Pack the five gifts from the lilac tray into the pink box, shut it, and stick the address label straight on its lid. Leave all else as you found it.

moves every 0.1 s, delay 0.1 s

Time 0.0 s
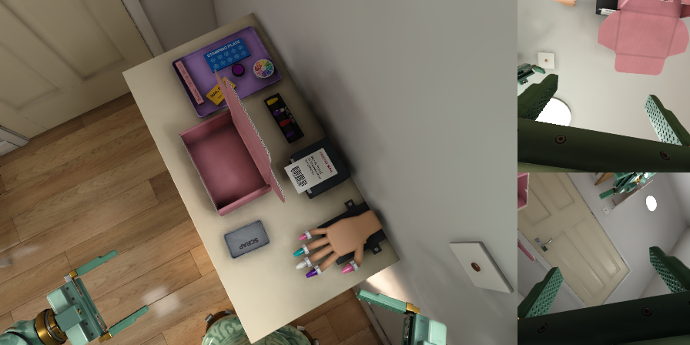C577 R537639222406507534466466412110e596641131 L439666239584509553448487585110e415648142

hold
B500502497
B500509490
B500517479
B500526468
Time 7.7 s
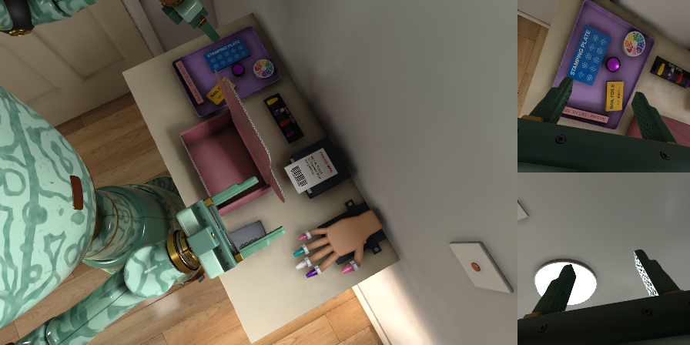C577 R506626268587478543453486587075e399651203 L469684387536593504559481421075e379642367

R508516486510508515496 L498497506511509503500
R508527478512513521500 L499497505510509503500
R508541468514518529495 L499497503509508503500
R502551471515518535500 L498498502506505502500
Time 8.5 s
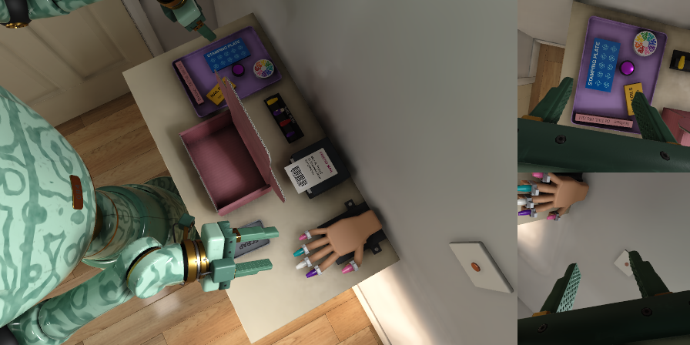C577 R507659253589543513519437576057e395651212 L468682389532593517545500411075e379640370

R480534509522509534496e516502505
R481526507520511533500e518502508
R483519505518513531500e521502506
R489510503512510521500e519502496
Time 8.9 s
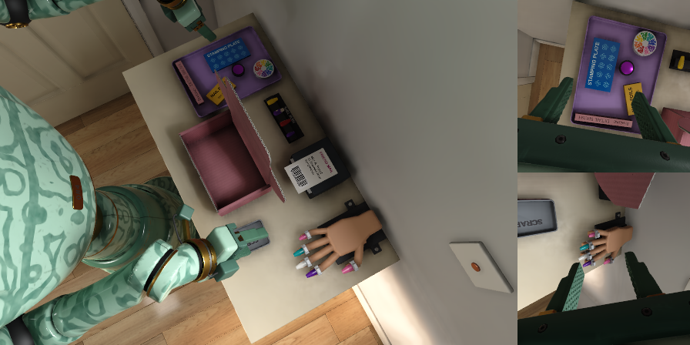C577 R499672256563575521559436549053e400651214 L468682389532593516545500411075e379640370

R496504500e516501486
R499501499501501502496e513500482
R497501499504506508500e510500500
R494501499509513519500e509499523
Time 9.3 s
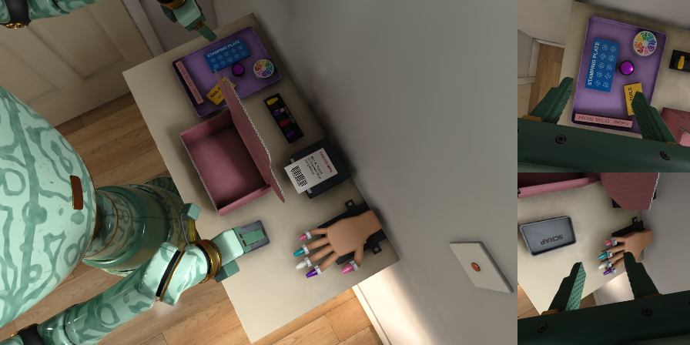C577 R497674256553581523571442539049e407652210 L468682389532593516545500411075e379640370

R495500500509512517500e511499518
R497499501504506508500e511500497
R499500499e511500483
R499498498503505506495e511499495
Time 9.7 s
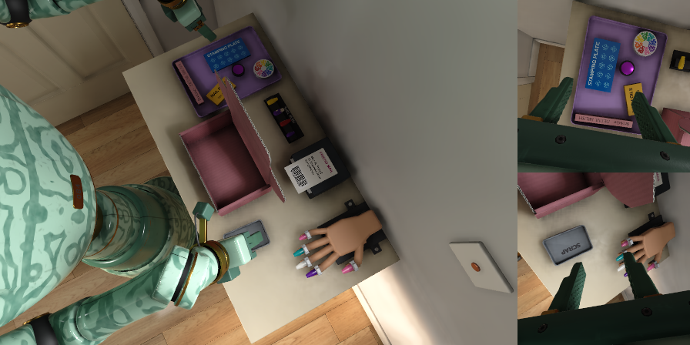C577 R496674257541588525585454524049e411652214 L468683389532593516545500411075e379640370

R499494497507514515500
R499488498510521521492e517497530
R501483498510523523500e526495523
R502481496508523521497e529494516
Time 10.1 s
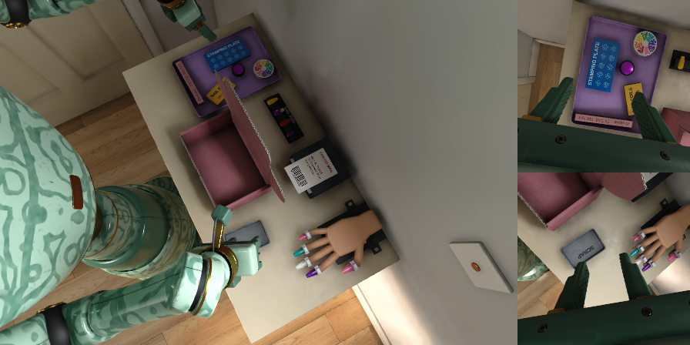C577 R495671256526592528596473499040e416651219 L468683389532593516546500411075e379640370

R503481496507520518500e526493512
R503484498505516513500e520494508
R502488499503511508500e514496504
R501493499501506505500e508498502
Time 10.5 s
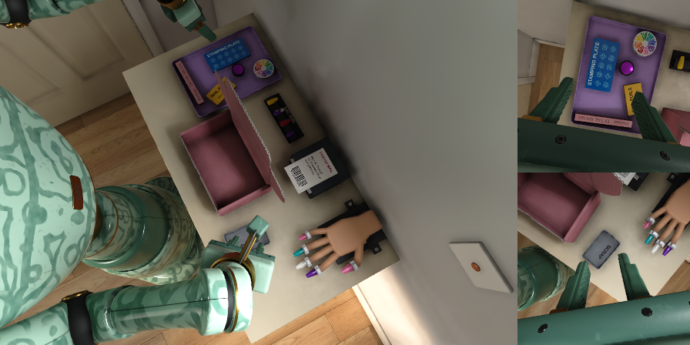C577 R496664254513594532596497472037e427648224 L468682389532593516545500411075e379640370

hold
hold
hold
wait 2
R499502500e502503492 L500502500
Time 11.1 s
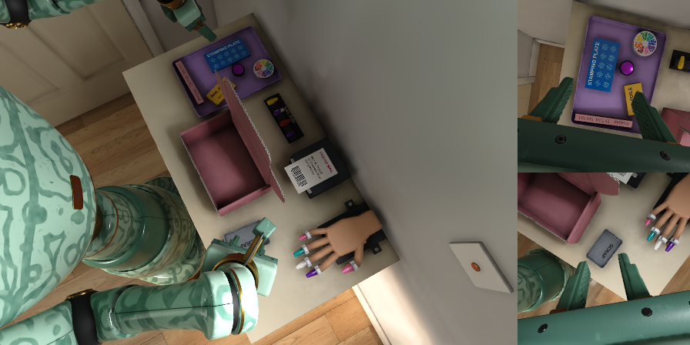C577 R497663254511594532595500469037e429648224 L468682389532593516545500411075e379640370

R499508500e507509474 L500507500e499505504
R500516500e514516457 L499515499e499511507
R501522499e518517448 L499522499e498516507
R500527499e519514447 L500528500e499518506
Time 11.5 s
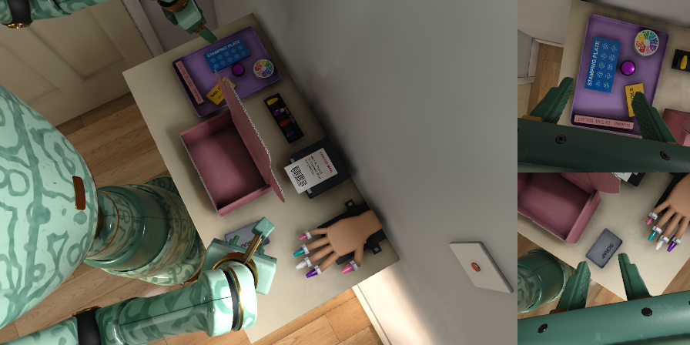C577 R496666254511594532595500469037e432651214 L468686389532593516546500411075e379643371

R500525500e518511456 L500525501e500518506
R500522500e518509464 L499521501e500518506
R500520500e518507467 L499520500e500518506
R500521499e519505468 L500521499e500517506
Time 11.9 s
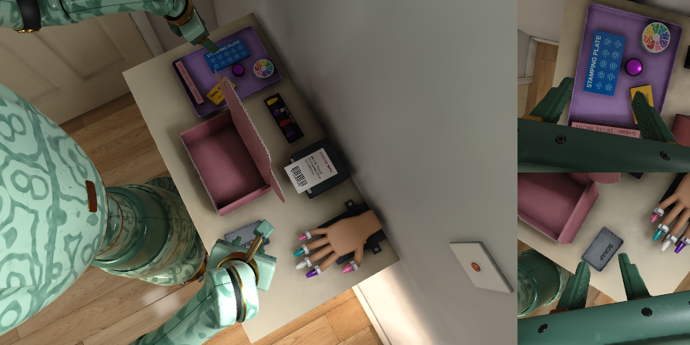C577 R497677254511594532595500469037e440657196 L468697389532593517546500411075e378651374

R500520499e520502469 L500520500e500516507
R500517499e523498470 L500518500e500515508
R499512500e525494472 L500512500e500513511
Re520488478 Le500505510
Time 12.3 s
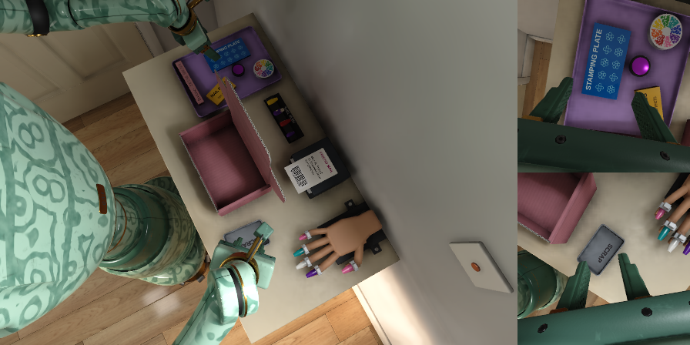C577 R496686254511594532595500469037e448658183 L468706389532593517545500411075e378658376

hold
R500498499 L499499500
hold
hold
